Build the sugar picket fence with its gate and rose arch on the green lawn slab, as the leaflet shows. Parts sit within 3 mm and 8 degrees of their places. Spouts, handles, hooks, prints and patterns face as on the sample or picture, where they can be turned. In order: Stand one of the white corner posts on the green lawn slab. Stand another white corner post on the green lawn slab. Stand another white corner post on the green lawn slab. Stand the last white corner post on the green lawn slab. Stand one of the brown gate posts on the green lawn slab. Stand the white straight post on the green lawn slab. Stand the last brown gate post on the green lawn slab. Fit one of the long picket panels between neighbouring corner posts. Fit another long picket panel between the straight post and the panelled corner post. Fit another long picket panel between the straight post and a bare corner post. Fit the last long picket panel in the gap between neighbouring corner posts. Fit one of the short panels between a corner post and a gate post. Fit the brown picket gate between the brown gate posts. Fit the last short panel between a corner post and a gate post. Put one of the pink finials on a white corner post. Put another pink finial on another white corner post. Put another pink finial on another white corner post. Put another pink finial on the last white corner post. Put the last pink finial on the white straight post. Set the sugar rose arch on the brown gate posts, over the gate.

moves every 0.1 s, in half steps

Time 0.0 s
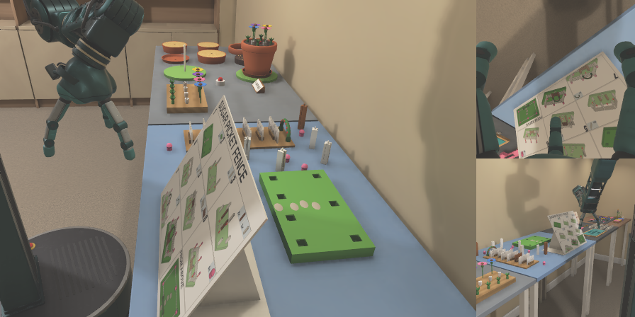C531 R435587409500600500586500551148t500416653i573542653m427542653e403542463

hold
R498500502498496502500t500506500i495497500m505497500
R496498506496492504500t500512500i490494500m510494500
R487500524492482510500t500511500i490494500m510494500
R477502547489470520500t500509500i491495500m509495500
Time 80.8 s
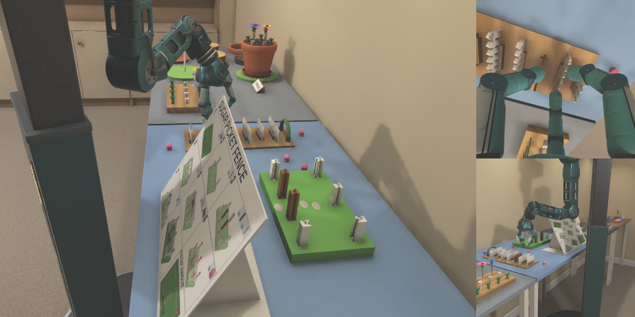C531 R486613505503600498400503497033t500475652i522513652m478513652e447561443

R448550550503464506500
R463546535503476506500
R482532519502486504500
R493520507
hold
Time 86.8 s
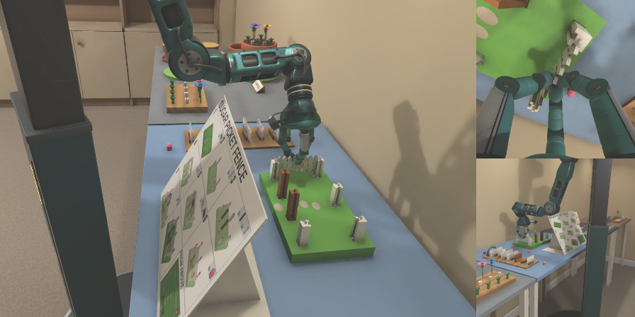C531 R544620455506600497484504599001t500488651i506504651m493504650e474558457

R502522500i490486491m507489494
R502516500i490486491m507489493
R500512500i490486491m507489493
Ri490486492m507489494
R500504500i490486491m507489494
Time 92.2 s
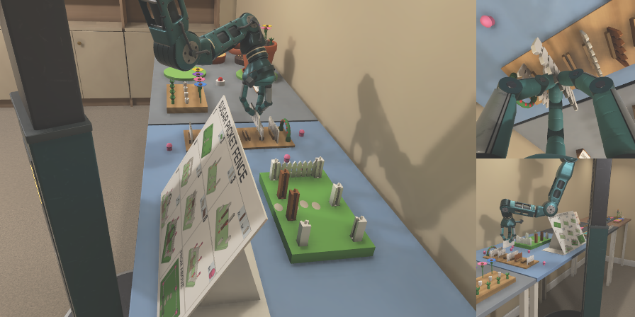C531 R521610508500600501435500576001t500493650i510506651m493504649e467557472

R556460412
R560476405
R563490401500502500500
R563498401
R563500401
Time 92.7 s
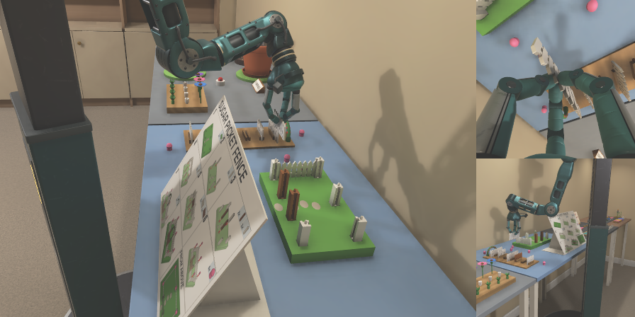C531 R535605485500600501435499576001t500493650i510506651m493504649e469559463

R562500403
R562500403
R562500403498502498500
R562500403
R560500407
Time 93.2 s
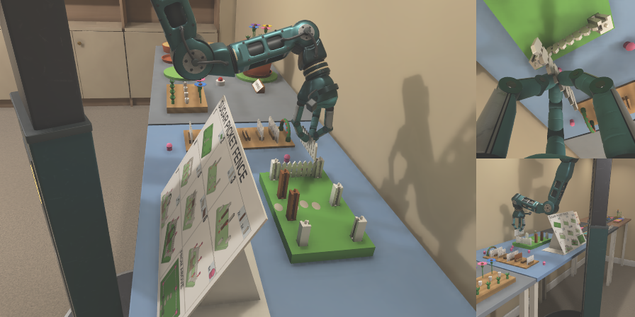C531 R553605457500600501436499577001t500493650i510506651m493504649e477557457

R553500416
R544500429
R532502449
R521504466
R511504483
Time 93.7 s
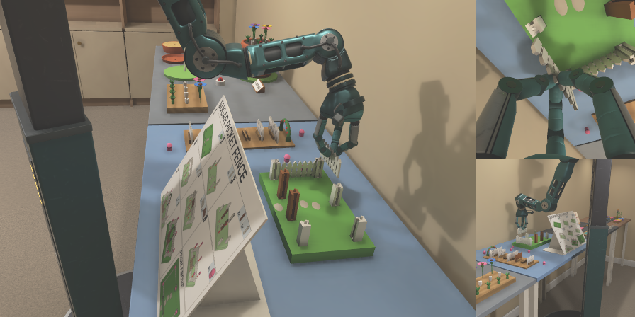C531 R562606442500600501436500577001t500493650i510506651m493504649e485554452

hold
hold
hold
R502508502496502506500
R502516502493504509500
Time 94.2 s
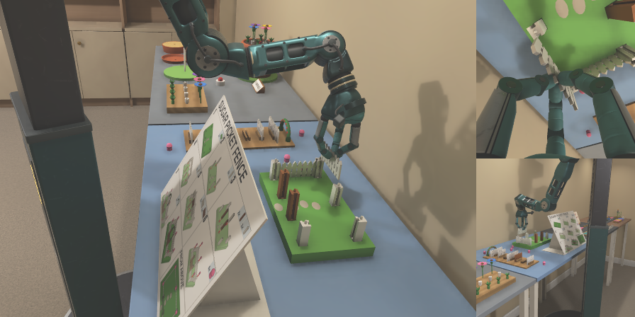C531 R563607442499600499436500577001t500493650i510506651m493504649e486554452

R504514502495502510500
R502510500498500506500
R500506500498500502500
R498506500
R498504502
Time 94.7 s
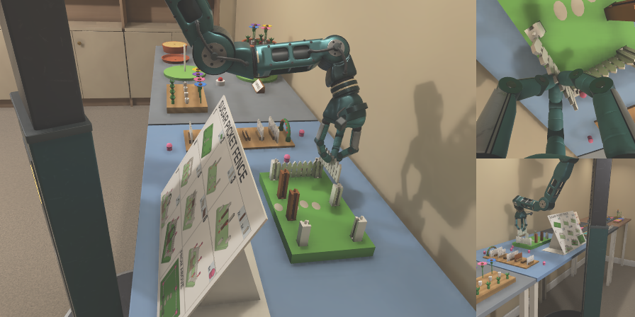C531 R563610442494600496437499578001t500493650i510506651m493504649e489552453

R500504502
R500508500502500500500
R500512500
R500518498504500500500
R500522498506500501500
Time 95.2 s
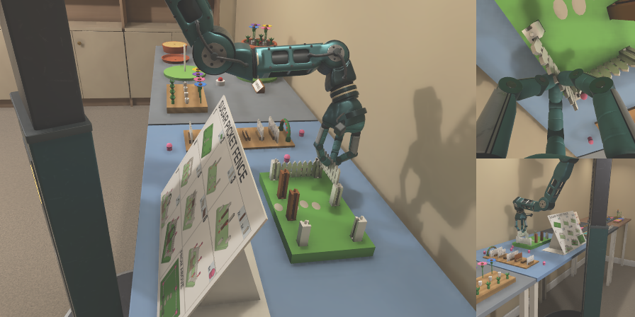C531 R563613442494600498437498578001t500493650i510506651m494504649e489552453

R500528498
R500532498
R500532500
R500528500500500500500
R500524500
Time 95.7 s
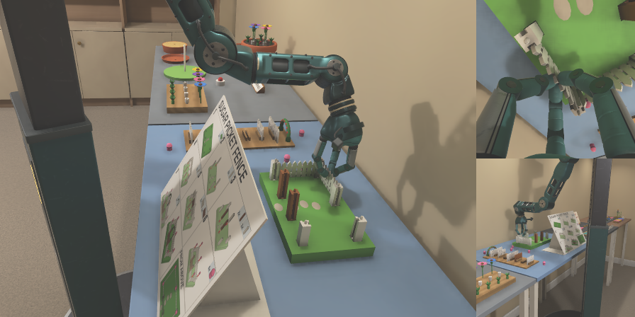C531 R563621442494600500437496578001t500493650i510506651m494504649e490552452

R500518500
R500510500
R500506500
hold
hold
Rt500511494
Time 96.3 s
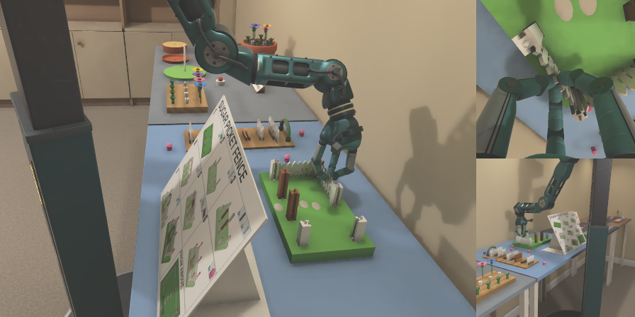C531 R563623442494600500437497578001t500493650i510506651m494504649e491551452

Rt500504497i489493492m507496495
Rt500492501i501501499m494503501
R500500500t500483502i510506501m486508503
R500494500t500482503i512507502m484509504
R500486502i511507502m486508503
R498470506t500496501i505503501m494504501
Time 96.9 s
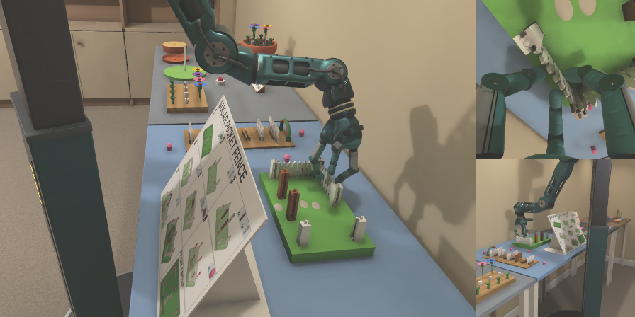C531 R563622442494600500437496578032t500475652i521512653m479512652e490551452

R495458514m498501500
R489454531m501500500
R482460551
R475472576500500498500
R470486594500498498500
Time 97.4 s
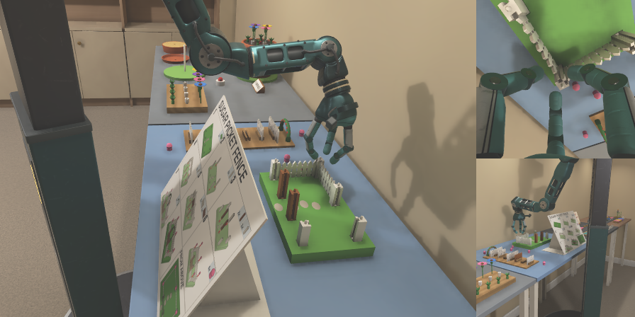C531 R560612453495600500437497578035t500474653i522513653m478513653e486553456

R463496607
R462498615500498498500
R462500619
R460502617500500498500
R462500617
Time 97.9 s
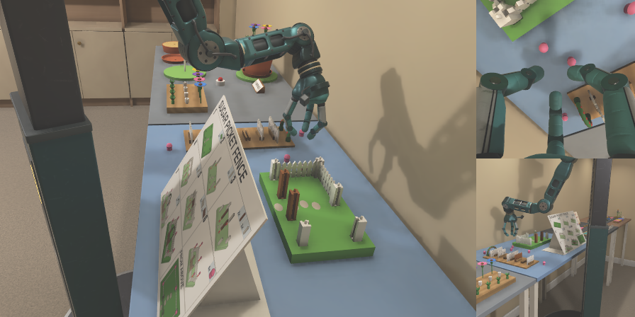C531 R550611482497600499436499577035t500474653i522513653m478513653e481554466

R462500617502498498500
R462502615502498498500
R462510613
R467520604500498498500
R470532588
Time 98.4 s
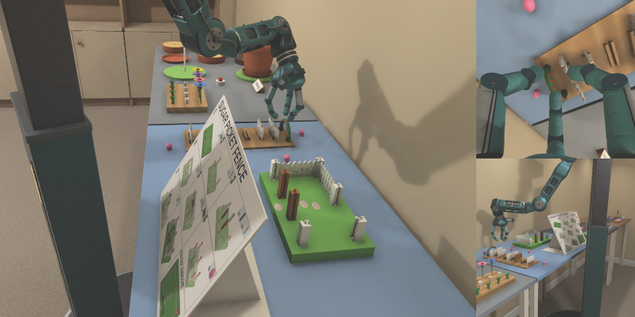C531 R541612510499600499436500576035t500474653i522513653m478513653e481550481

R478538566
R486536545
R492526523502500498500
R497516510
R500508500502500500500
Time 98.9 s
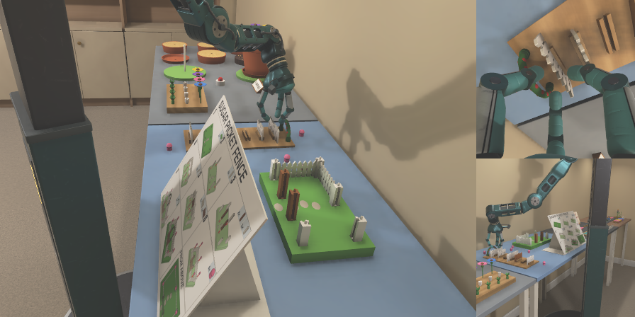C531 R536621523500600499435501576035t500474653i522513653m478513653e483545489

hold
hold
hold
R500508500t500506500i495497500m505497500
R500518500
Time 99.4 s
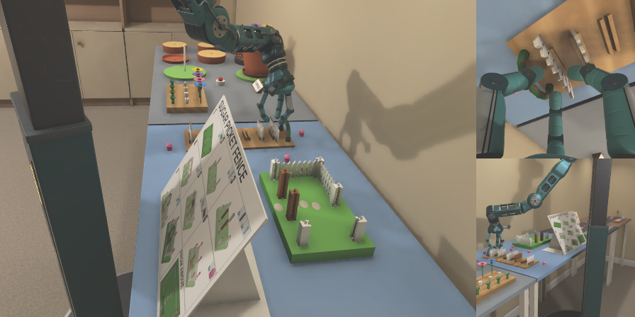C531 R536622523500600500435500576035t500474653i522513653m478513653e483545489

R502524500500498500500t500506500i495497500
R502524500t500506500i495497500m505497500
R502516500t500506500i495497500m505497500
R500510500t500506500i495497500m505497500
Rt500506500i495497500m505497500
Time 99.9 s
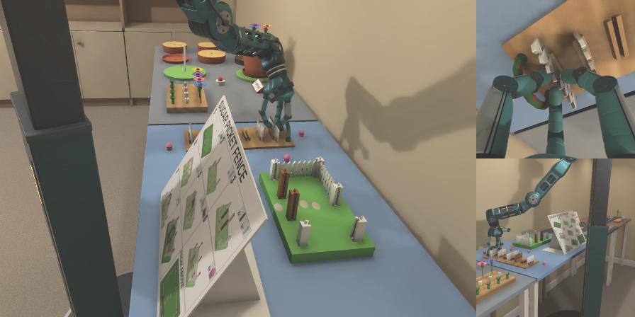C531 R536627523500600500434500576014t500485653i514508653m486508653e485543491

Rt500502499i497498499
Rt500505498i493496497m507496497
Rt500509495i488493493m512493493
R500494500t500512494i485492491m513492491
R500486500i485491491m512493492
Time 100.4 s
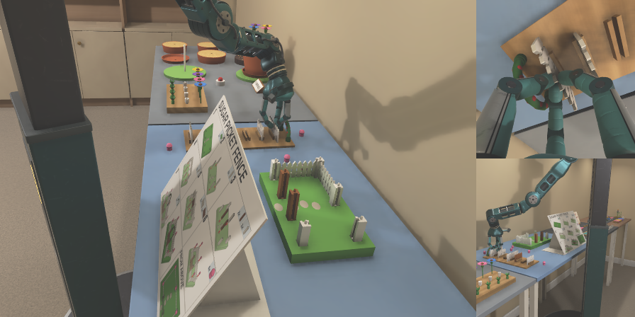C531 R536627523500600500434500575003t500492651i511506652m493504651e485543490

R500472496t500508496m510494494
R503456488t500508496i484491490
R509438471
R512430453i485492491m511494493
R518430431
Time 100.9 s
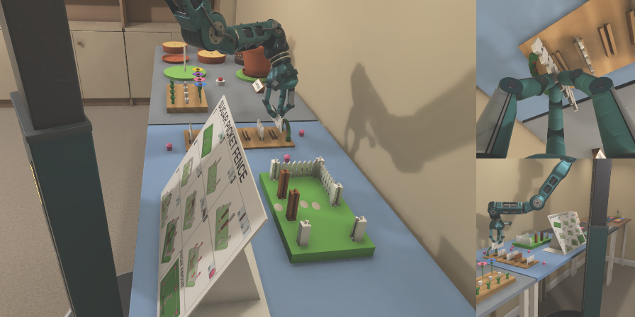C531 R538614517500600500434500575002t500492651i510506652m493504650e481549483

R524436412
R529450398500502500500i486492492m510494494
R531468392
R532484388
R532494388t500507496i487492492m509495494
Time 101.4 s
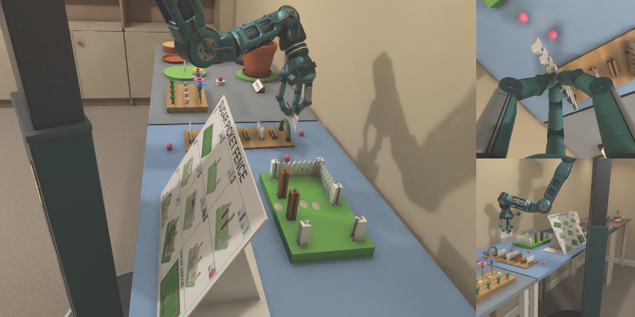C531 R545603491500600501435499576002t500492651i510506652m493504650e479554469

R532498388
R532500388i487493493
R532500388498502500500
R532500388
R531500390
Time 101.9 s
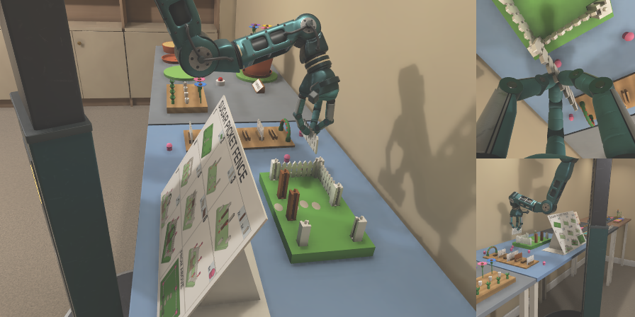C531 R553603464500600500436499577002t500492651i511506652m493504650e480556458

R531500390
R532498388
R532498388
R531500390
R531500394
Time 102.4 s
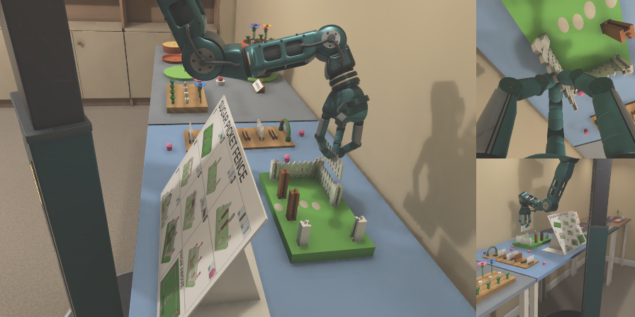C531 R562603432500600500436499577002t500492651i511506652m493504650e486554449

R526504406
R521508419
R517512441
R511514463
R506514480500502500500
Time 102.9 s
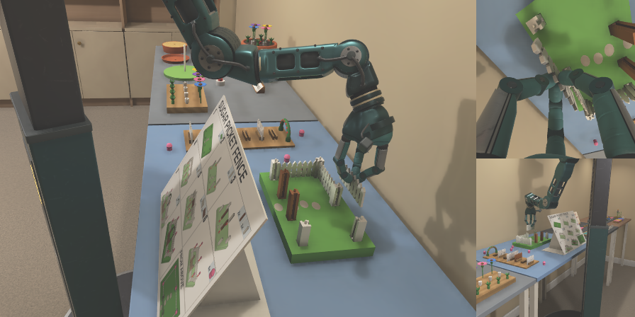C531 R567605413500600500436500577002t500492651i511506652m493504650e492550441

R501508492
hold
R500502502498500498500
hold
R500500500
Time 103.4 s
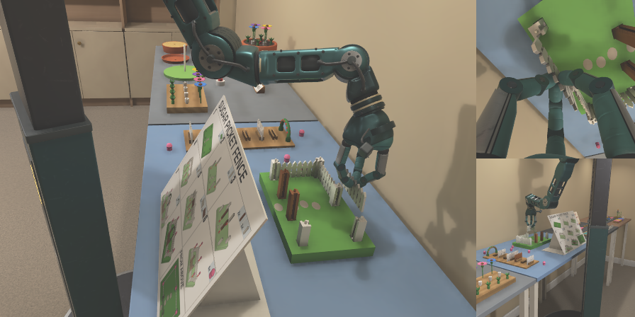C531 R567606412500600500436500577002t500492651i511506652m493504650e492550441

hold
hold
R502506502495500508500
R504512502491502513500
R504512502491502511500
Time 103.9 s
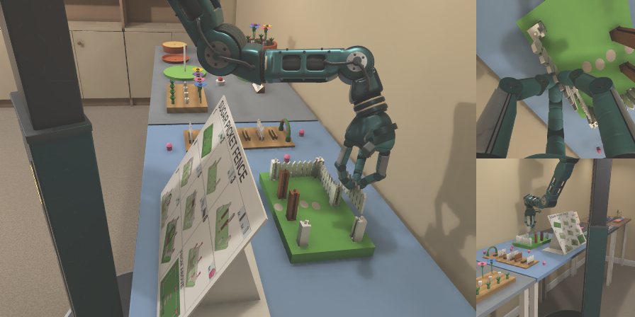C531 R568608412494600496437500578002t500492651i511506652m493504650e494549441

R502510502493500507500
R500508500
R498506500
R498504500
R500504504
